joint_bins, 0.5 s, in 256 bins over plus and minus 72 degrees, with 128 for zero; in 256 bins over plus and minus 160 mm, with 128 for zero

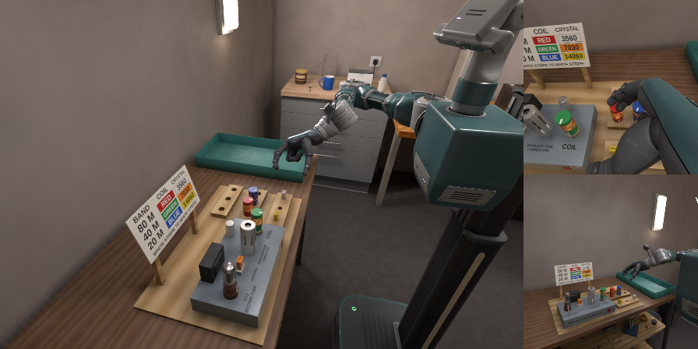R joints 83 55 -83 140 41 -68 124, 457 -7 229, 16 66 -73, 96 -27 -3, 79, tips 15 0 124, 23 94 126, 6 94 125, -10 40 66, -22 39 60. Torso joints 670. Base. Camera 397 721 668, 17 -83 -54, -98 -20 0

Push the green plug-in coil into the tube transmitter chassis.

127 135 129 131 130 131 125 211 128 128 128 128 128 128 128 128 128 128 128 128 128 128 128 128 128 128 128
